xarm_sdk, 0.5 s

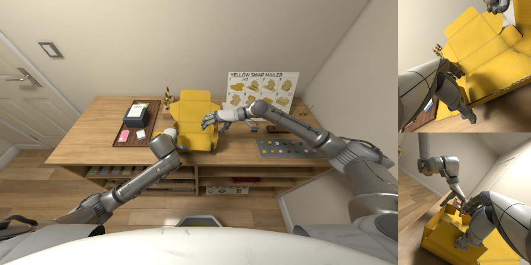R 552 -66 145, 1 47 -88, 2 88 47, 79, tips 11 3 134, 25 98 135, 7 98 135, -11 99 131. L 532 128 58, 14 0 -99, -99 -2 -14, 104, tips 9 9 133, 25 -111 135, 7 -111 135, -12 -111 131. Base. Head 0 52. Camera 130 -1 667, 61 0 -79, 0 -100 0
right.set_servo_cartesian([552.0, -65.8, 145.3, 151.7, 0.0, 178.5])
right.set_gripper_position(647)
right.move_thumb(10.8, 3.1, 134.0)
right.move_index(25.0, 98.2, 135.3)
right.move_middle(6.8, 98.4, 135.1)
right.move_ring(-11.4, 99.3, 131.2)
left.set_servo_cartesian([532.3, 128.0, 57.9, -172.1, -0.1, -88.7])
left.set_gripper_position(850)
left.move_thumb(8.9, 9.1, 133.4)
left.move_index(24.9, -110.7, 135.4)
left.move_middle(6.7, -111.2, 135.2)
left.move_ring(-11.7, -111.5, 131.3)
base.move(0.0, 0.0, 0.0)
head.move(0.0, 52.0)

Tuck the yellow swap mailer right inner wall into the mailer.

right.set_servo_cartesian([554.7, 16.7, 129.5, 151.5, 0.1, 178.4])
right.set_gripper_position(649)
right.move_thumb(10.4, 3.7, 134.0)
right.move_index(25.0, 98.3, 135.3)
right.move_middle(6.8, 98.0, 135.2)
right.move_ring(-11.3, 98.8, 131.2)
left.set_servo_cartesian([532.9, 128.4, 57.4, -172.1, -0.1, -88.7])
left.set_gripper_position(848)
left.move_thumb(9.5, 8.6, 133.3)
left.move_index(24.8, -110.3, 135.8)
left.move_middle(7.1, -110.6, 135.9)
left.move_ring(-11.2, -111.3, 131.3)
base.move(-0.1, 0.1, 0.0)
